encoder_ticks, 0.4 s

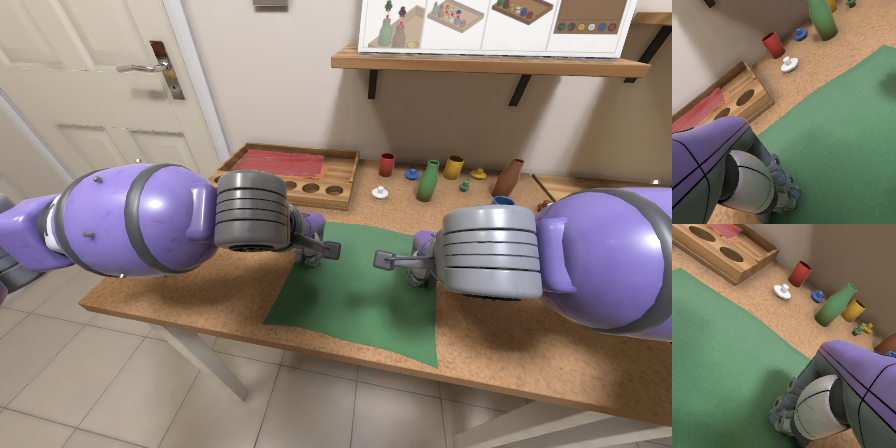R joints 123 43 -93 135 -133 93 -82, 467 -91 15, 0 0 -100, 99 -10 0, 0, tips 14 48 123, 22 50 126, 5 48 125, -12 47 122. L joints 111 47 -79 132 45 -88 76, 486 94 15, 0 0 -100, -99 10 0, 0, tips 16 -46 125, 23 -50 126, 7 -46 125, -13 -47 122. Torso joints 253. Base. Head 8 42. Camera 213 12 361, 74 10 -67, 14 -99 0
3446,2538,992,3584,538,3110,1110,0,14,48,123,22,50,126,5,48,125,-12,47,122,3310,2583,1147,3549,2563,1050,2915,0,16,-46,125,23,-50,126,7,-46,125,-13,-47,122,253,0,0,2048,2139,2526

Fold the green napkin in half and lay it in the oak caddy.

3449,2536,995,3586,544,3113,1111,0,19,77,108,19,31,116,5,38,120,-12,47,122,3323,2583,1141,3549,2572,1051,2918,0,20,-79,107,18,-29,115,5,-37,120,-13,-46,121,253,0,0,2048,2139,2527
